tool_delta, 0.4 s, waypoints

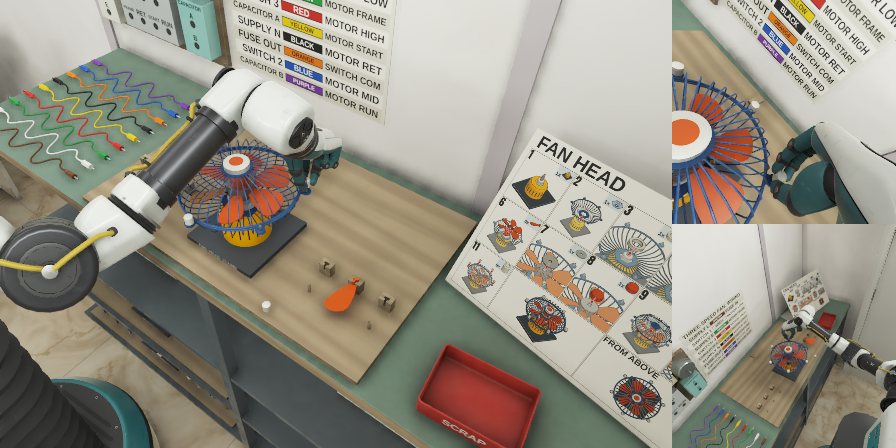R -42 571 645, 0 100 1, 36 0 93, 4, tips 15 37 124, 23 56 125, 6 55 125, -10 42 56, -22 41 51. Base. Camera 731, 1 72 69, 100 -1 0

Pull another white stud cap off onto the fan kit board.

R486459499497504510496t500508498i500495499m500497499r500501500l500500500 B500500500
